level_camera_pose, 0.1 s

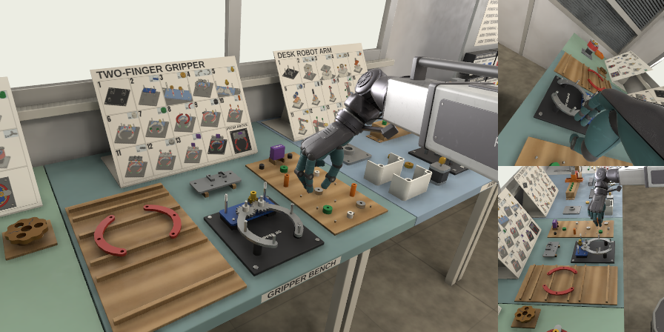R 167 416 695, -1 100 -1, -96 -1 -29, 23, tips 15 29 121, 24 67 123, 6 67 123, -8 31 78, -18 33 70. Base. Camera 510, 2 48 88, 100 -5 0
R542604424499600499404499471023t500500500i500500500m500500500r500500500l500500500 B500500500

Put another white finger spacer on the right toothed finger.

R553606425500600499400500493023t500501500
